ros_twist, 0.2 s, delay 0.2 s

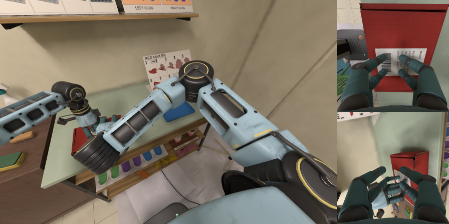R 486 36 178, 83 -11 -55, -53 17 -83, 28, tips 19 -22 131, 19 22 131, -19 22 131, -19 -22 131. L 563 117 105, -1 0 -100, 100 -2 -1, 25, tips 19 20 131, 19 -21 132, -19 -21 132, -19 20 131. Base. Head -29 45. Camera 128 -18 548, 62 -36 -70, -48 -87 2

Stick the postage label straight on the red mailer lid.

right_twist: {linear: {x: -0.003, y: 0.000, z: 0.002}, angular: {x: 0.00, y: 0.00, z: 0.00}}
right_gripper: {position: 0.028}
right_thumb: {thumb_x: 0.000, thumb_y: 0.000, thumb_z: 0.000}
right_index: {index_x: 0.000, index_y: 0.000, index_z: 0.000}
right_middle: {middle_x: 0.000, middle_y: 0.000, middle_z: 0.000}
right_ring: {ring_x: 0.000, ring_y: 0.000, ring_z: 0.000}
left_twist: {linear: {x: -0.003, y: 0.000, z: 0.002}, angular: {x: 0.00, y: 0.00, z: 0.00}}
left_gripper: {position: 0.025}
left_thumb: {thumb_x: 0.000, thumb_y: 0.000, thumb_z: 0.000}
left_index: {index_x: 0.000, index_y: 0.000, index_z: 0.000}
left_middle: {middle_x: 0.000, middle_y: 0.006, middle_z: -0.006}
left_ring: {ring_x: 0.000, ring_y: 0.000, ring_z: 0.000}
cmd_vel: {linear: {x: 0.000, y: 0.000}, angular: {z: 0.00}}
head: {pan: 0.00, tilt: 0.00}
